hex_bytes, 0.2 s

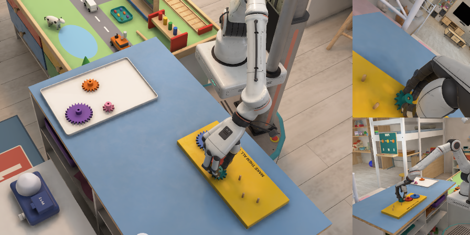R 230 1400 951, 0 100 -3, -81 -1 -59, 17, tips 21 46 176, 34 86 179, 8 83 178, -14 61 79, -31 59 72. Camera 1455, 4 77 64, 100 -5 0

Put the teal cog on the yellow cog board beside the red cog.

7F580B763800800800CEE7FF7C37FE7F48447F38008598028067F58177F87F4818
